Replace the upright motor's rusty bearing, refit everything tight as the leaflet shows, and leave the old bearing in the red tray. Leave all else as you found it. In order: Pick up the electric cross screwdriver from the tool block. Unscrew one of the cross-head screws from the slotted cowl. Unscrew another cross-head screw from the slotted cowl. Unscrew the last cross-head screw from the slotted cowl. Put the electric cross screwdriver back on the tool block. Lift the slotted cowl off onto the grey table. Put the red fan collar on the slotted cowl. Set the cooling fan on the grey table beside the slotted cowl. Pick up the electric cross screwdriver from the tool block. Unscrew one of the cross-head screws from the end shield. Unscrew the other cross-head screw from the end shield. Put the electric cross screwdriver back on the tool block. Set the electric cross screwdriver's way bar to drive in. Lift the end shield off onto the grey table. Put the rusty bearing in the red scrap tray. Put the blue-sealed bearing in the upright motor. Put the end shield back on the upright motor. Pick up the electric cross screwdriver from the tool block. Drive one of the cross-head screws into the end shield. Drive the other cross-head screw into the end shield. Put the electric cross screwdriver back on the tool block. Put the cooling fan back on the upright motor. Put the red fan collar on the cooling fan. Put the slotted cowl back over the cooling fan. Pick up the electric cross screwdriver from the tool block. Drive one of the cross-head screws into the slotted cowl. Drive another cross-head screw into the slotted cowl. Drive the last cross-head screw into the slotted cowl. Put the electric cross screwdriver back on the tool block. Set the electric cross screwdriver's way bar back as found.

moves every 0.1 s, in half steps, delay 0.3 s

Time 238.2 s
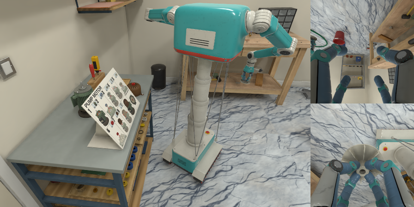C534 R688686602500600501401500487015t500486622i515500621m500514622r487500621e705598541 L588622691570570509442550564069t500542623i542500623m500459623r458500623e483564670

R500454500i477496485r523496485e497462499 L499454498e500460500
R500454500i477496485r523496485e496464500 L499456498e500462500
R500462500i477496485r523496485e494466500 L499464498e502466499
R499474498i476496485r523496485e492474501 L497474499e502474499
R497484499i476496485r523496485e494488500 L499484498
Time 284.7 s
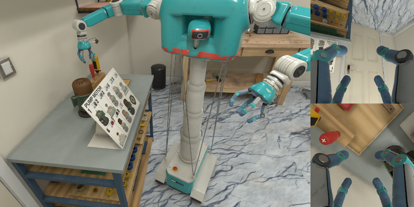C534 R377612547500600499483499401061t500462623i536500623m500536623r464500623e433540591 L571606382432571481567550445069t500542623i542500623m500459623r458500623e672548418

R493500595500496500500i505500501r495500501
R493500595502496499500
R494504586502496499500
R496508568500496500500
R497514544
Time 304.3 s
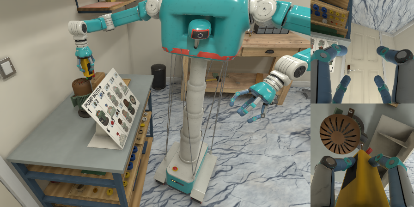C534 R398603484499600499584500446035t500476621i523500621m500524621r475500622e419557554 L572606382432571481567550446069t500542623i542500623m500459623r458500623e672548418

R500512506501504497500i467504480m499465478r536503476
R500506506501500497500i467504480m499465478r536503476
R500500504502494499500i467504480m499465478r536503476
R500498504500490500500i467504480m499465478r536503476
R501496504500490500500i467504479m499465477r537503475
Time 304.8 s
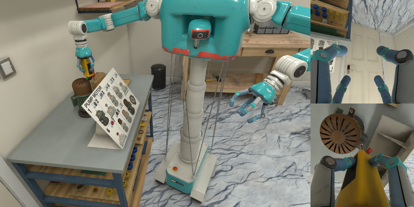C534 R398603484500600499585500447035t500476621i523500621m500524621r475500622e419557554 L572606382432571481567550446069t500542623i542500623m500459623r458500623e672548418

R501486504i467504479m499465477r537503475
R501474504i467504479m499465477r536503475
R502468512i467504479m499465477r536503475
R505470526500502500500i467504479m499465477r536503475
R505478554500506500500i467504479m499465477r536504475
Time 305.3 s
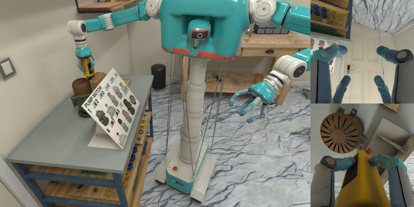C534 R398603485500600500589500454035t500475621i524500621m500524621r475500622e419556554 L571606382432571481567550446069t500542623i542500623m500459623r458500623e672548418

R498484575500508500500i467504479m499465477r536504475
R478490583500508500500i467504479m499465477r536504475
R459492577500508500500i467504479m499465477r536504475
R445494553500508500500t500522489i467504479m499465477r536504475
R445496525500506500500i467504479m499465477r536504475
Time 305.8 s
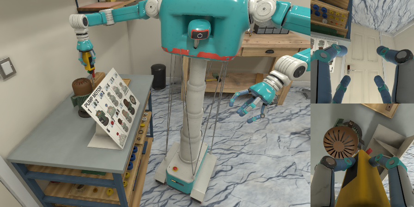C534 R398597495500600500587500451035t500476621i524500621m500524621r475500622e420549565 L571606382432571481567550446069t500542623i542500623m500459623r458500623e672548418

R460504508500504500500i467504479m499465477r536504475
R480510503i467504479m499465477r536504475
R494506502i467504479m499465477r536504475
Ri467504479m499465477r536504475
Ri467504479m499465477r536504475
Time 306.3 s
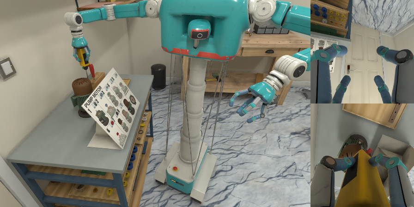C534 R386597507500600500584499446035t500475622i524500621m500524621r475500622e422545571 L571606382432571481567550446069t500542623i542500623m500459623r458500623e672548418

Ri467504479m499465477r536504475
Ri467504479m499465477r536504475
R501500504i467504479m499465477r536504475
R500504506i467504479m499465477r536504475
R500506504i467504479m499465477r536504475
R501508502i467504479m499465477r536504475
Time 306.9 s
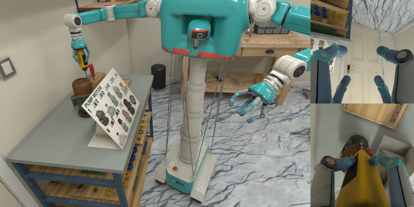C534 R385599507500600500584500445035t500475622i524500621m500524621r475500622e422545570 L571606382432571481567550446069t500542623i542500623m500459623r458500623e672548418

R501508502i467504479m499465477r536504475
R501508502i467504479m499465477r536504475
R501510502i467504479m499465477r536504475
R503512501i467504479m499465477r536504475
R501514502i467504479m499465477r536504475
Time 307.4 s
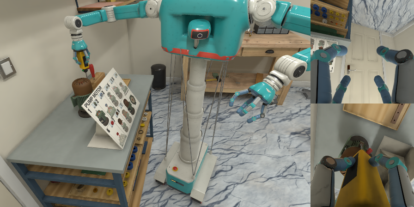C534 R385601508500600500584500445035t500475622i524500621m500524621r475500622e422547571 L571606382432571481567550446069t500542623i542500623m500459623r458500623e672548418

Ri467504479m499465477r536504475
Ri467504479m499465477r536504475
Ri467504479m499465477r536504475
Ri467504479m499465477r536504475
Ri467504479m499465477r536504475
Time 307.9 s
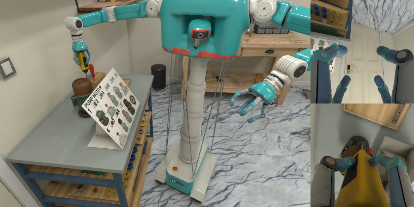C534 R385602508499600500584500446035t500475621i524500621m500524621r475500622e422547570 L572606382432571481567550446069t500542623i542500623m500459623r458500623e672548418

R501514502i467504479m499465477r536504475
Ri467504479m499465477r536504475
R501516504i467504479m499465477r536504475
Ri467504479m499465477r536504475
Ri467504479m499465477r536504475
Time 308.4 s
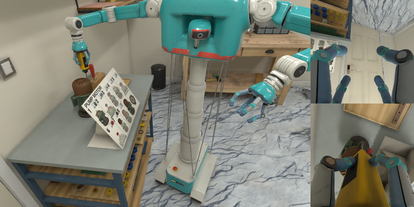C534 R385602508499600500584500446035t500475621i524500621m500524621r475500622e422547570 L572606382432571481567550446069t500542623i542500623m500459623r458500623e672548418

Ri467504479m499465477r536504475
Ri467504479m499465477r536504475
Ri467504479m499465477r536504475
Ri467504479m499465477r537504475
Ri467504479m499465477r536504475
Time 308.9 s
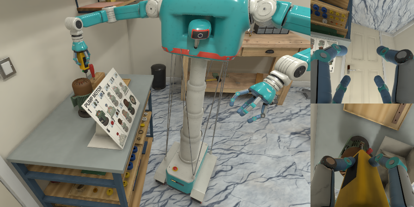C534 R385603508499600500584500446035t500475621i524500621m500524621r475500621e422547570 L572606382432571481567550446069t500542623i542500623m500459623r458500623e672548418

Ri467504479m499465477r536504475
R501514502i467504479m499465477r536504475
Ri467504479m499465477r536504475
Ri467504479m499465477r537504475
R501514504i467504479m499465477r537504475
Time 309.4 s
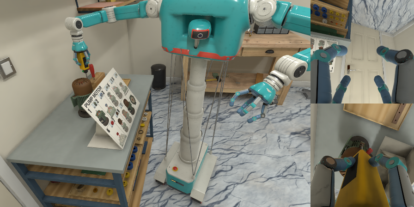C534 R385603508499600500584500446035t500475621i524500621m500524621r475500622e422548570 L572606382432571481567550446069t500542623i542500623m500459623r458500623e672548418

Ri467504479m499465477r536504475
Ri467504479m499465477r536504475
Ri467504479m499465477r536504475
Ri467504480m499465478r536504476
Ri467504479m499465477r536504475
